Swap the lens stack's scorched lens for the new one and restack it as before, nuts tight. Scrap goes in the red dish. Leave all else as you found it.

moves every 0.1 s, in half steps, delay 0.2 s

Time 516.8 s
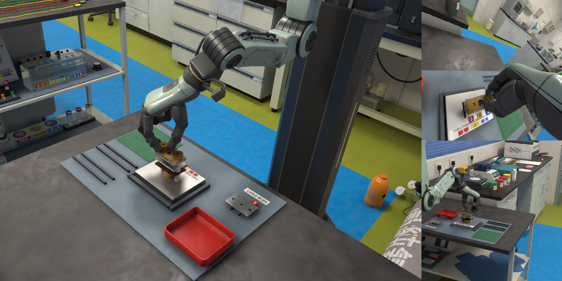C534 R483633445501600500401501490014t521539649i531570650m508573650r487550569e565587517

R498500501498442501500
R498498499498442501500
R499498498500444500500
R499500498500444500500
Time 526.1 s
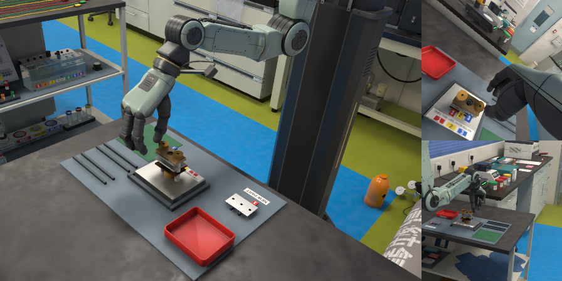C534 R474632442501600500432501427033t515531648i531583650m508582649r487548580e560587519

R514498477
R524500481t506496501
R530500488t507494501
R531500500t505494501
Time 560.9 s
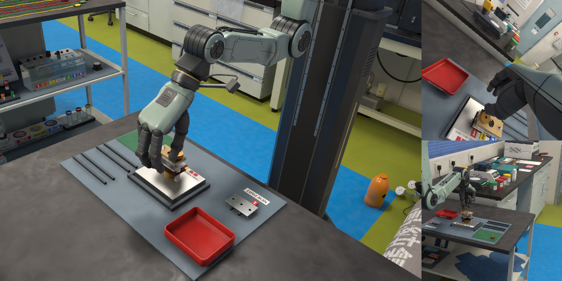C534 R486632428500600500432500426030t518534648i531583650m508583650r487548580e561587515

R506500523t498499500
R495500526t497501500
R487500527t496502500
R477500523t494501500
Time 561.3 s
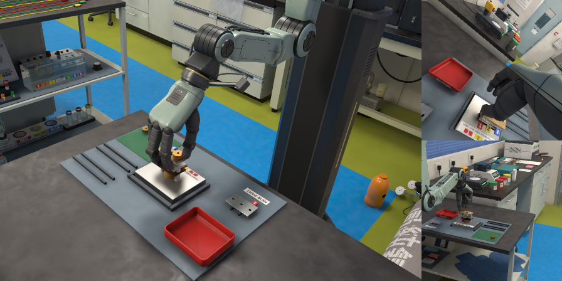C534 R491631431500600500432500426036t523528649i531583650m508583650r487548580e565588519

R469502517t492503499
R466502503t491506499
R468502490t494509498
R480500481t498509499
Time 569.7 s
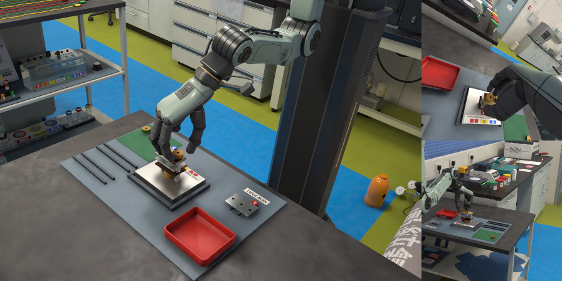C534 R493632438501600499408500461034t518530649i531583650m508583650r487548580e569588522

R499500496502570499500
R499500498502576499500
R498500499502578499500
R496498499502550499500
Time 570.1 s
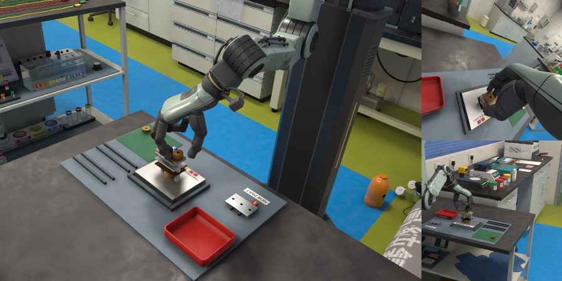C534 R492632437501600499401501511034t519530649i531583650m508583650r487548580e565587513

R498498499502518499500
hold
hold
Rt500501500i500499500m501499500
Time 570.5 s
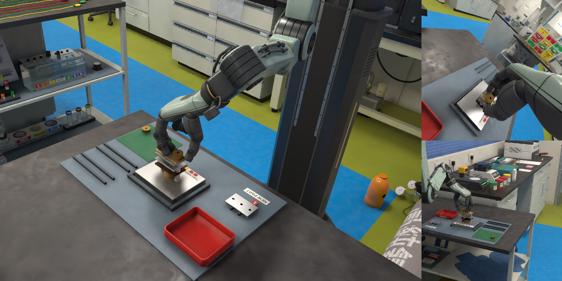C534 R492632437500600499412500548034t519530649i531583650m508583650r487548580e561584503

R498500501t500505500i500496500m501496500
Rm500496500
Rt500504500i500496500m500495500
R500500500t500504500i500496500m500495500
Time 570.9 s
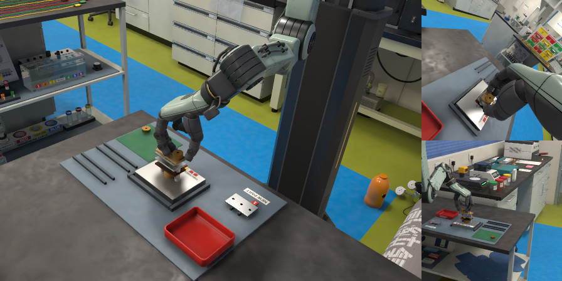C534 R492632437500600500412500547031t519531649i531581650m508581650r487548580e560584503

Rt500504500i500496500m500495500
Rt500504500i500496500m500495500
Rt500499500i500496500m500495500
Ri500495500m500501500
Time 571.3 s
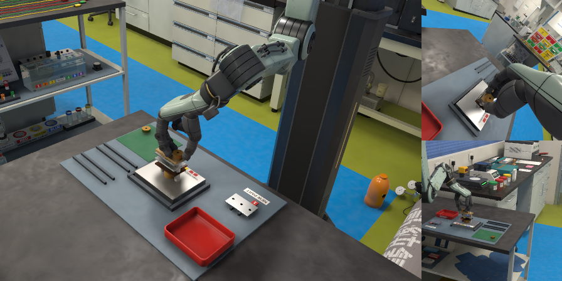C534 R492632437500600500412500547020t519536649i531576650m508575650r487548580e560584502

Rt500501500i499500500m500499500
Rt501508499i499499500m500497499r500500499
Rt501512497i499498499m500495498r500500496
Rt501509498
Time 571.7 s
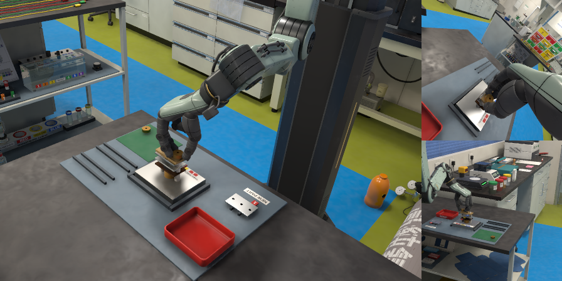C534 R492632437500600500412500547019t519535649i531573650m508574650r487548580e560584502

R500502500500494500500t501509497i499496498r500500496
R498500501500464500500r500500497
R500500500500434500500r500500497
R500500500500424500500r500501497
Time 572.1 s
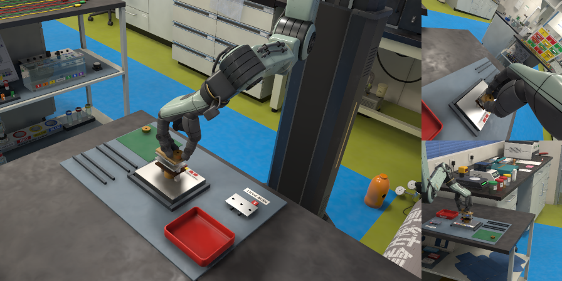C534 R492632437500600500411500546016t519538649i531573650m508572650r487548575e561584503

R500500500498428501500t501510497i500495499m499495498r500501497
R500500500498432501500t500511497m499494498r500501497
R500500500498434501500t500512497i499494499r500501497
R500500500498440501500
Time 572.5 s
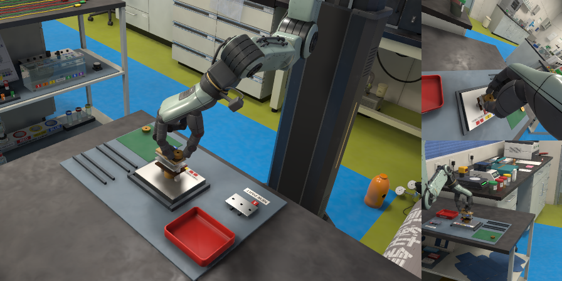C534 R492632437501600501400501501016t520538648i531574649m508573650r487549572e566587515

R500500500498444501500i499495498r500501498
R502500499498444501500r500502499
R502500499500442500500
R502500499500442500500
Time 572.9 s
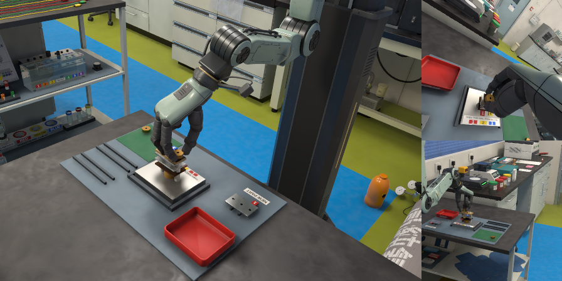C534 R492632437500600500414500450015t519538648i531573650m507572650r487550568e569588522

R502500499500444500500
R502500499499444498500
R502500499499440498500
R502500499500438500500
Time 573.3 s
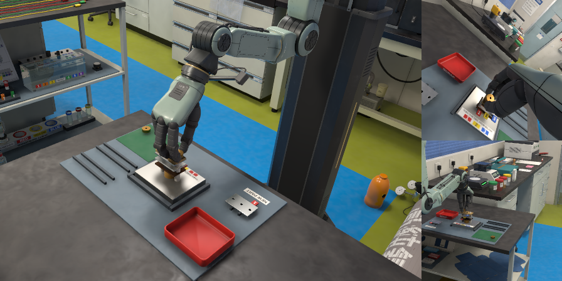C534 R492632437500600500443500418015t519539648i531573649m507572650r487552568e567588523

R502500499500438500500
R502500499499432498500
R502500499499428498500
R502500499500422500500
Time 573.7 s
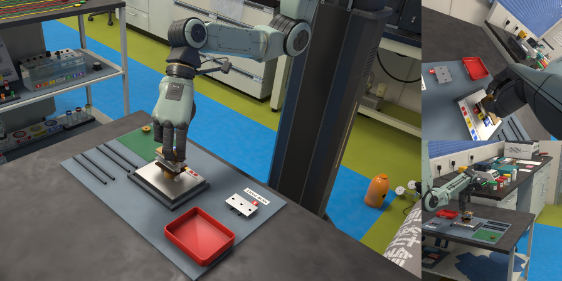C534 R492632437500600500481500402015t518539648i531573649m507572650r487552568e559587519

R502500499500416500500
R502500499501414498500
R502496501502410499500
R502494501502410499500
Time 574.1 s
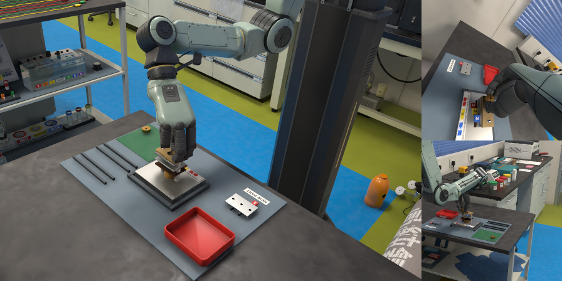C534 R492632437500600499545500411015t518538648i531572649m507572650r487552568e545582510

R502494499501440498500
R502496499501478498500
R502496501500496500500
R502498501
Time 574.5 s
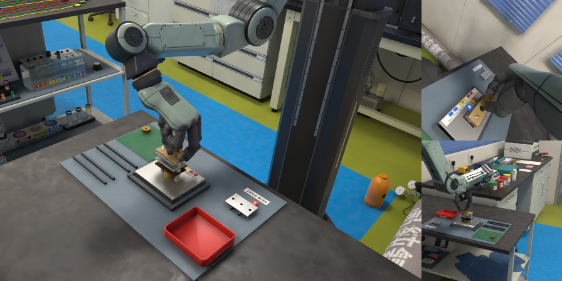C534 R492632437501600500588499452015t518538648i531572649m507572650r487552568e531573499

Rt503512497m500494497
R502488499
R501472502501504502500
R488468518501514502500t502510497i499496499m500495498
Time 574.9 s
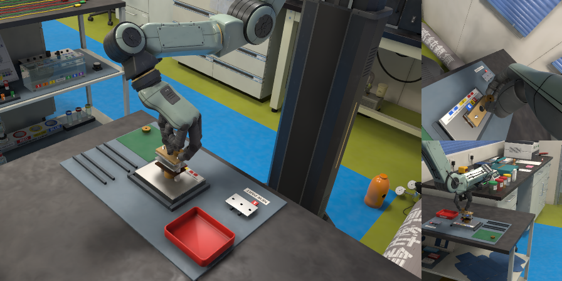C534 R492631437501600500589499454015t518538648i531572649m507572650r487552568e531573498

R471472537500528500500t502508498i499497499m500496498
R457484556500540500500t502509498i499496499
R450498568500548500500t501510497i499495499m500495498
R447508571500552500500t501512497m500494498
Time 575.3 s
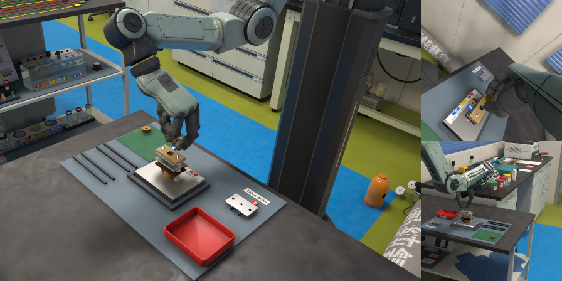C534 R489625441500600500583500444015t519538648i531573649m507572649r487552568e532575502

R449514570502552499500i499494498
R449518570502550499500
R449522568501550502500
R449528568501550502500
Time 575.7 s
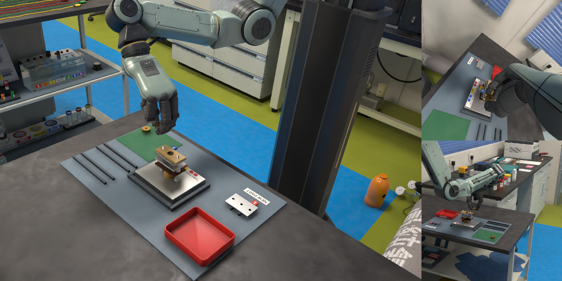C534 R478626457501600500556499417015t519539648i531573650m507572650r487552568e534579513

R450534568502548501500
R452542567502546501500
R455550562501546502500
R461558553501540502500
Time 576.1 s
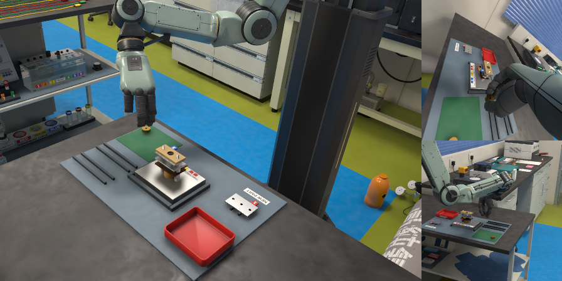C534 R466632472501600500521500402014t519539648i531572649m507572650r487552568e537581521

R468564542501530502500
R479560529502520501500
R491552513502510501500
R497538503
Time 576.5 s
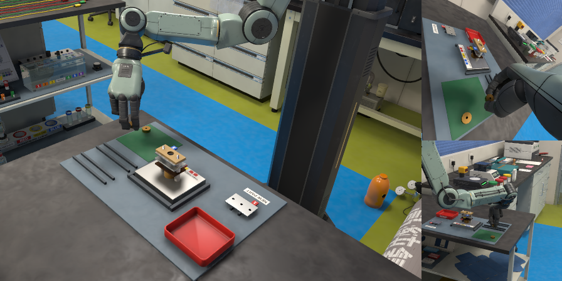C534 R458643483501600499493499400014t519539648i531572649m507572650r487552568e539582526

R500526500
R500514500501500502500t501510497i499496499m500495498
Rt501507498i499497499m501496498
hold
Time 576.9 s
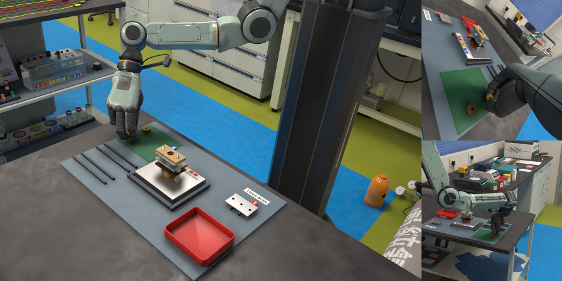C534 R456654486501600500486500401014t519539648i531572649m507572650r487552568e538582526

Rt501508498
Rt501507498
Rt500503500i500499500m500498500
Rt500499500i500501500m499500500
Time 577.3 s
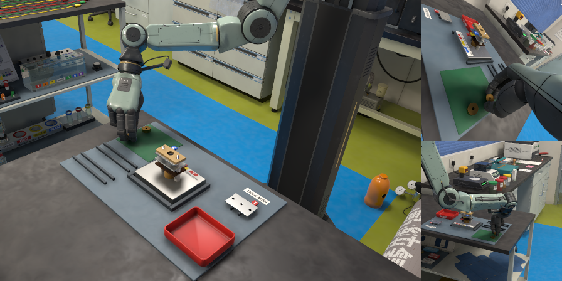C534 R456654486501600500486500401015t519538648i531573649m509572650r487552568e539582526

Rm500501500
Ri500501500
Rt500499500i500501500m500501500
Rt500498500i500502500m500503500
